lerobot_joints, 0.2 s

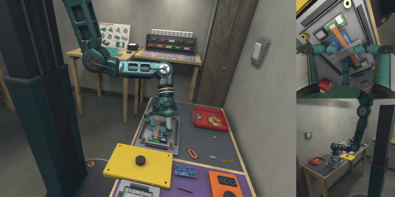R joints -11 5 85 -38 -82 -108, 421 -6 862, -7 -2 -100, -49 87 2, 48, tips 0 -31 136, 27 16 136, -30 17 136. Torso joints 829. Base. Camera 456 -562 1305, -15 87 -48, 98 20 6
{"j1.pos": -10.7, "j2.pos": 5.4, "j3.pos": 85.0, "j4.pos": -38.4, "j5.pos": -81.7, "j6.pos": -107.7, "grip.pos": 32, "thumb_x.pos": 0.0, "thumb_y.pos": -31.5, "thumb_z.pos": 136.2, "index_x.pos": 27.0, "index_y.pos": 15.6, "index_z.pos": 136.1, "middle_x.pos": -29.6, "middle_y.pos": 17.1, "middle_z.pos": 136.2, "t1.pos": 828.5, "forward.pos": 0.0, "left.pos": 0.0, "turn_left.pos": 0.0}

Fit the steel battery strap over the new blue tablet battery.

{"j1.pos": -10.8, "j2.pos": 4.5, "j3.pos": 87.9, "j4.pos": -38.5, "j5.pos": -82.5, "j6.pos": -108.2, "grip.pos": 33, "thumb_x.pos": 0.0, "thumb_y.pos": -30.5, "thumb_z.pos": 136.2, "index_x.pos": 28.8, "index_y.pos": 16.3, "index_z.pos": 136.9, "middle_x.pos": -29.6, "middle_y.pos": 17.1, "middle_z.pos": 137.2, "t1.pos": 828.5, "forward.pos": 0.0, "left.pos": 0.0, "turn_left.pos": 0.0}
